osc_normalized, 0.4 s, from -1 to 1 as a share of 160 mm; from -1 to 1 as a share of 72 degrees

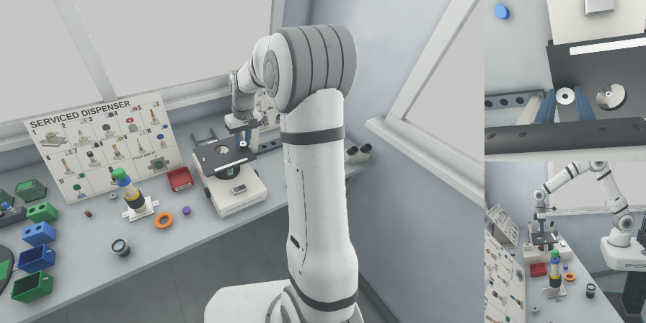R 598 72 1000, 0 0 -100, -31 95 0, 27. Base. Camera 4 141 1525, 69 -8 -72, -11 -99 0

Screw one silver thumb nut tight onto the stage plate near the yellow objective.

[0.003, 0.002, 0.002, 0.000, 0.001, 0.449, 0.24, 0.000, 0.000, 0.000]
